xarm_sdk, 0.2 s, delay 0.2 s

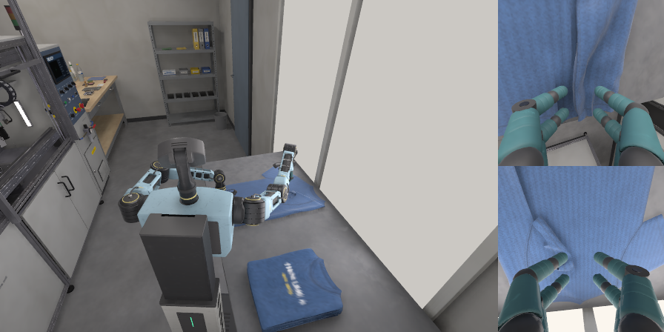R 595 -437 942, 8 2 -100, 95 30 9, 36, tips 18 -26 131, 19 26 131, -19 26 131, -19 -26 131. L 360 -69 857, -31 -10 -95, -90 -28 32, 37, tips 19 26 131, 19 -27 131, -19 -26 131, -19 26 131. Base. Camera -570 -239 1810, 83 2 -56, 3 -100 1
right.set_servo_cartesian([595.1, -436.8, 942.1, 174.9, 0.1, 107.2])
right.set_gripper_position(271)
right.move_thumb(18.4, -26.1, 130.6)
right.move_index(18.6, 25.8, 130.9)
right.move_middle(-18.6, 26.0, 131.0)
right.move_ring(-18.6, -25.8, 130.7)
left.set_servo_cartesian([360.2, -68.9, 856.6, 161.1, 0.0, -72.9])
left.set_gripper_position(280)
left.move_thumb(18.8, 26.4, 131.0)
left.move_index(18.6, -26.5, 130.8)
left.move_middle(-18.6, -26.1, 131.0)
left.move_ring(-18.6, 26.5, 130.7)
base.move(0.0, 0.0, 0.0)

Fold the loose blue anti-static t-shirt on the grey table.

right.set_servo_cartesian([595.0, -436.7, 942.1, 174.9, 0.1, 107.2])
right.set_gripper_position(272)
right.move_index(18.6, 25.8, 130.8)
right.move_middle(-18.6, 26.1, 130.9)
right.move_ring(-18.6, -25.9, 130.7)
left.set_servo_cartesian([376.1, -69.2, 879.8, 168.9, 0.0, -72.9])
left.set_gripper_position(282)
left.move_thumb(18.8, 26.9, 130.8)
left.move_index(18.6, -26.8, 130.4)
left.move_middle(-18.6, -26.0, 131.1)
left.move_ring(-18.6, 26.6, 130.6)
